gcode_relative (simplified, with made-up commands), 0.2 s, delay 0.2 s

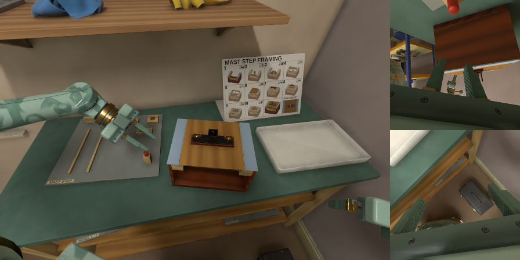R 442 -311 103, 42 1 -91, 0 -100 -1, 110. L 433 279 146, 7 -78 -62, 94 -16 30, 32. Base. Head 20 46. Camera 164 28 552, 65 24 -72, 34 -94 0

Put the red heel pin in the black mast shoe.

T2 G91 G1 X2.5 Y11.0 Z-15.0 A-0.5 B5.1 C10.9 S32.1
